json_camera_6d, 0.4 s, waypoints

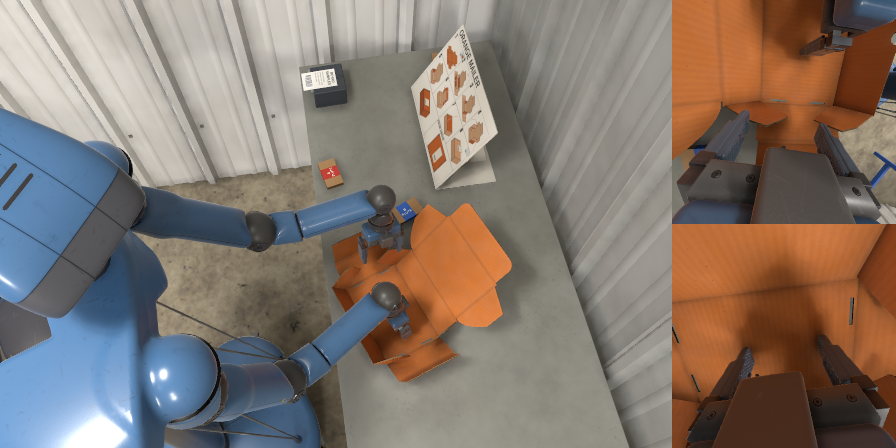R 169 266 1671, 20 39 90, 51 74 -44, 92. L 125 78 1673, 5 63 78, -93 31 -19, 94. Base. Camera 2404, -6 -47 -88
{"right": {"position": [0.169, 0.266, 1.671], "rotation": [0.838, -0.544, 0.048, 0.507, 0.743, -0.437], "gripper": 0.092}, "left": {"position": [0.125, 0.078, 1.673], "rotation": [0.358, 0.714, -0.602, -0.932, 0.309, -0.188], "gripper": 0.094}, "base": [0.000, 0.000, 0.000]}

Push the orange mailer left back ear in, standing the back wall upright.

{"right": {"position": [0.168, 0.269, 1.669], "rotation": [0.842, -0.537, 0.043, 0.494, 0.739, -0.458], "gripper": 0.094}, "left": {"position": [0.104, 0.099, 1.676], "rotation": [0.270, 0.744, -0.611, -0.963, 0.207, -0.174], "gripper": 0.094}, "base": [0.000, 0.000, 0.000]}
